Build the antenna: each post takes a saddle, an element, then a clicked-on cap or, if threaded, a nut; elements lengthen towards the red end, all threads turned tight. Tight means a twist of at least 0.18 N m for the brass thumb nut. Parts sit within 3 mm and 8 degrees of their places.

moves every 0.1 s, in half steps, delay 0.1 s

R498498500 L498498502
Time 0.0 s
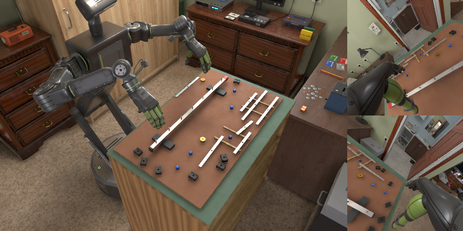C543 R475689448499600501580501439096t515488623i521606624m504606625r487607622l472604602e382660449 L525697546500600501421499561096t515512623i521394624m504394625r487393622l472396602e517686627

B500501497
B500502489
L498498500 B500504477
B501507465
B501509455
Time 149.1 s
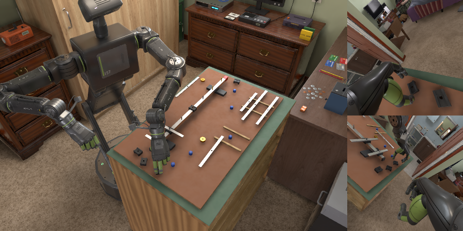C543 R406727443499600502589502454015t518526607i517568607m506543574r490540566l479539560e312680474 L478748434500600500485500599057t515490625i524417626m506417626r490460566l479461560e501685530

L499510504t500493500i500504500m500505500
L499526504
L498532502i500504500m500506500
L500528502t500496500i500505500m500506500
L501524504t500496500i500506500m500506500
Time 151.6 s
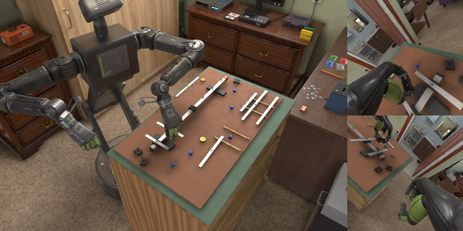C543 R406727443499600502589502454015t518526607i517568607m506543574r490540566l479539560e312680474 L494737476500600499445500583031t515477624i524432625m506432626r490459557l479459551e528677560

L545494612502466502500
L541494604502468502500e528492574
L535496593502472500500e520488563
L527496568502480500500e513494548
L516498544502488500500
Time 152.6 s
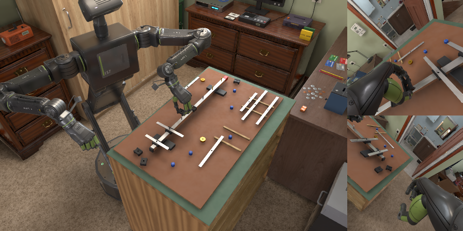C543 R406727443499600502589502454015t518526607i517568607m506543574r490540566l479539560e312680474 L506735506500600500421500561031t515477624i524432625m506432626r490457556l478458551e535676580

hold
L500504502
L502510502
L503520504
L503530504
L500532502
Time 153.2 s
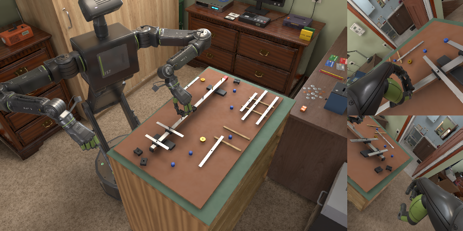C543 R406727443499600502589502454015t518526607i517568607m506543574r490540566l479539560e312679474 L506739506500600501421500561031t515477624i524432625m506432626r490457556l478458551e535678580

L500530502
L500526502
L500526502
L500518502
L501510504
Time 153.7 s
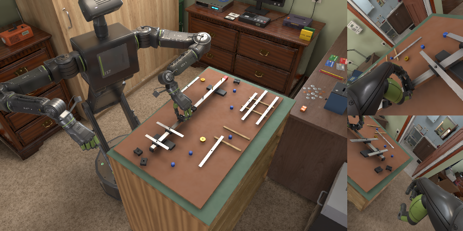C543 R406727443499600502589502454015t518526607i517568607m506543574r490540566l479539560e312680474 L506747506500600501421500562031t515477624i524432625m506432626r490457556l478458551e535683579

L501504504
hold
hold
L500498502500502502500t501489498i499506499m500505498
Lt500501500i500501500m500501500
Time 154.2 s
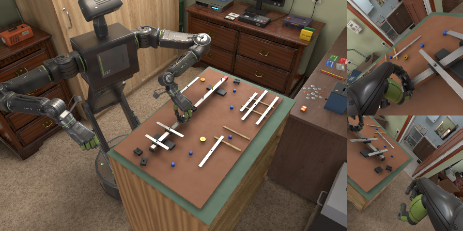C543 R406727443499600502589502454015t518526607i517568607m506543574r490540566l479539560e312679474 L506748506499600501421499562031t515478624i524432625m506432625r490457556l478458551e535683580

L500490502t500502500i500498500m500498500
L498482500t500504500i500496500m500496500
L496472487500506498500t500506500i500491500m500491500r500501502l500501501
Re500502500 L492466467500512498500t500505500r500503503l500502505e496476476
L488468437500522500500t500502500i500496500r500502506l500501504e491478463
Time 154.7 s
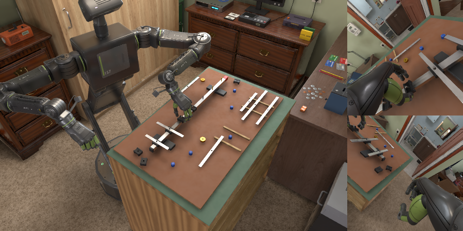C543 R406727443499600502589502454015t518526607i517568607m506543574r490540566l479539560e312680474 L506744504500600501424499565044t515484625i524425626m506425626r490458557l478459551e535682579

L484474411500530500500m500499500r500501504l501502504e487484450
L479484394500538500500t500499500i499500500l501501504e478492435
L476492382498542500500r500500502l501501504e473500430
L476500380498542500500r500500502e466502427
L476502380498542500500r500500502
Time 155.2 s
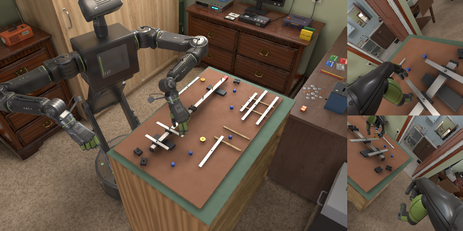C543 R406727443499600502589502454015t518526607i517568607m506543574r490540566l479539560e312680474 L500740473500600501452499588047t515484625i523422626m506422626r490460563l479461559e528678559

L479508384498542500500r500500502
L480514392498540500500r500500502
L483524410498534500500
L488530433498524500500
L493528463498514498500
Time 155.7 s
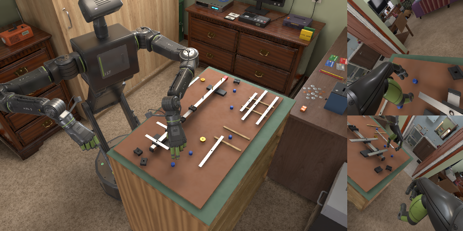C543 R406727443499600502589502454015t518526607i517568607m506543574r490540566l479539560e312680474 L495745445499600502484498599047t515484625i523422626m506422626r490460566l479461559e514684541

L497522486498506498500
L502512498498502500500
hold
hold
L499498504
